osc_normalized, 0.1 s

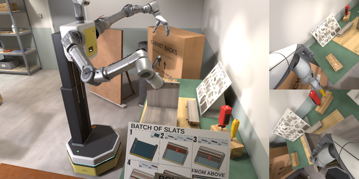R 707 -402 1057, -13 96 -24, 59 -12 -80, 0, tips 17 41 133, 18 61 135, 7 48 70, -11 46 62. L 650 283 1186, -17 0 -99, -97 18 17, 104, tips 9 10 133, 25 -112 134, 7 -113 135, -11 -114 132. Base. Camera 803 -1433 1509, -20 87 -45, 98 21 -3

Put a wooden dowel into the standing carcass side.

[-0.043, -0.063, -0.084, 0.098, 0.067, -0.065, 1.00, 0.000, 0.000, 0.000, 0.000, 0.000, 0.000, 0.000, 0.000, 0.000, 0.000, 0.000, 0.000, 0.000, 0.000, 0.000, 0.000, 0.000, 0.000, -1.00, 0.000, 0.000, 0.000, 0.000, 0.000, 0.000, 0.000, 0.000, 0.000, 0.000, 0.000, 0.000, 0.000, 0.000, 0.000]
